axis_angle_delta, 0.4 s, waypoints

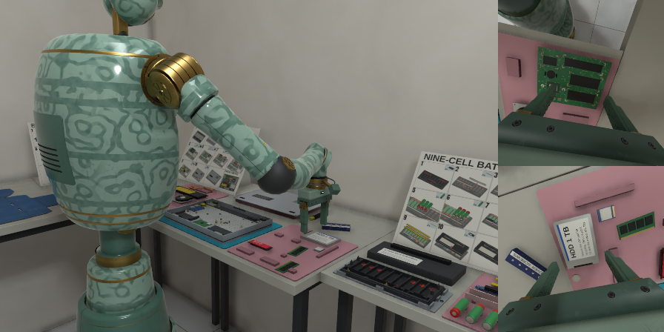R 469 -340 46, 0 -1 -100, -100 3 0, 86. L 290 348 59, 1 0 -100, 2 100 0, 88. Base. Camera -538 -1046 506, 70 68 -22, 70 -71 1

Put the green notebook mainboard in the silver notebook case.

right position: 0.1 0.0 -0.1
left position: -0.2 0.6 -0.9; rotation: 0.00 0.02 1.00 1.5
base: 0.0 0.0 0.0
